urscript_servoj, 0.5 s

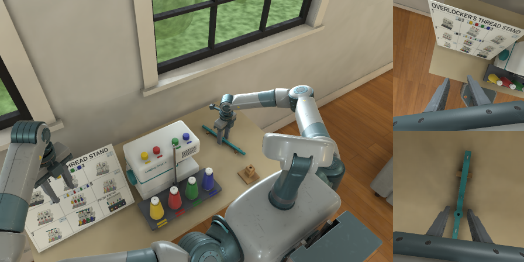R joints 84 44 -105 87 -94 70 -149, 651 -320 19, 0 0 -100, 23 -97 0, 48. L joints 132 71 -107 105 -71 108 -121, 484 479 403, 0 0 -100, 41 -91 0, 48. Torso joints 665. Base. Camera -146 424 1204, 56 -40 -72, -56 -83 3
servoj([1.4642, 0.7708, -1.8404, 1.5154, -1.6368, 1.2223, -2.6060]) # right
rq_move(159) # right
servoj([2.3107, 1.2361, -1.8759, 1.8291, -1.2397, 1.8890, -2.1058]) # left
rq_move(159) # left
set_torso([0.665])
set_base([0.000, 0.000, 0.0000])

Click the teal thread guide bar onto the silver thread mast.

servoj([1.4677, 0.7715, -1.8390, 1.5176, -1.6352, 1.2270, -2.6051]) # right
rq_move(255) # right
set_base([0.000, 0.000, 0.0002])
